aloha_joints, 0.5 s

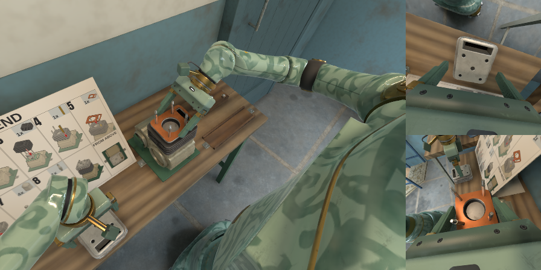R joints 55 39 -59 107 -111 71 -58, 444 -37 957, 0 75 -66, 100 0 0, 85. L joints 70 56 -94 114 -140 88 -140, 389 257 831, 0 0 -100, -7 100 0, 109. Torso joints 342. Base. Camera 177 209 1457, 30 -47 -83, -69 -71 15
[1.229, 0.982, -1.633, 1.998, -2.449, 1.532, -2.435, 0.99, 0.952, 0.672, -1.024, 1.863, -1.944, 1.238, -1.018, 0.77, 0.342, 0.000, 0.000, 0.000]

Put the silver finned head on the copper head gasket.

[1.129, 0.921, -1.655, 1.874, -2.482, 1.411, -2.417, 0.99, 0.952, 0.672, -1.025, 1.863, -1.945, 1.238, -1.018, 0.68, 0.342, 0.000, 0.000, 0.000]
